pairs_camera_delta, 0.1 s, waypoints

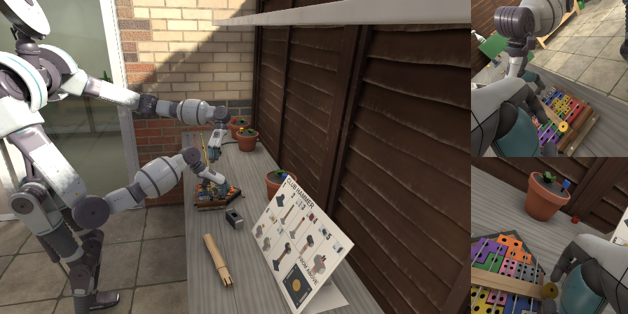R -96 194 1347, -3 90 43, 100 7 -7, 17, tips 24 32 134, 25 84 136, 8 54 93. L -110 19 1509, 2 90 43, 18 -42 89, 18, tips 24 -31 133, 25 -86 135, 9 -54 93. Base. Camera 1571, 2 -91 -42

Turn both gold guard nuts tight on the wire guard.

R: position x=+1 y=+1 z=+1 rotation rx=+0.0 ry=+0.0 rz=+0.0 grip=+1 thumb thumb_x=+0 thumb_y=+0 thumb_z=+0 index index_x=+0 index_y=+0 index_z=+0 middle middle_x=+0 middle_y=+0 middle_z=-1 | L: position x=-6 y=+20 z=-11 rotation rx=+0.1 ry=+8.3 rz=+5.0 grip=+1 thumb thumb_x=+0 thumb_y=+1 thumb_z=+0 index index_x=+0 index_y=+0 index_z=+0 middle middle_x=+0 middle_y=+0 middle_z=+0 | base forward=+1 left=+1 turn_left=+0.0
